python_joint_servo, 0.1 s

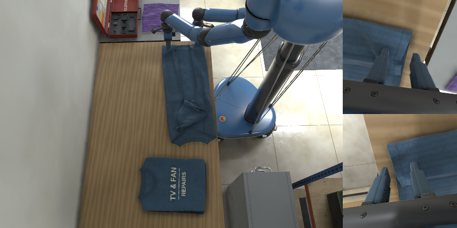R joints -24 4 92 6 -95 -6, 416 -38 40, -5 10 -99, -50 86 11, 38. L joints -20 34 47 -4 -85 -132, 576 48 40, -4 9 -99, 45 -89 -10, 39. Torso joints 765. Base. Camera 43 1028 1499, 19 -34 -92, -90 -43 -3
right.servo_j([-0.424, 0.063, 1.602, 0.108, -1.666, -0.098])
right.gripper.move(0.038)
left.servo_j([-0.357, 0.588, 0.827, -0.074, -1.490, -2.310])
left.gripper.move(0.039)
torso.move(0.765)
base.move(0.000, 0.000, 0.000)

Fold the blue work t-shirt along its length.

right.servo_j([-0.421, 0.062, 1.581, 0.108, -1.643, -0.103])
left.servo_j([-0.357, 0.598, 0.785, -0.074, -1.459, -2.308])
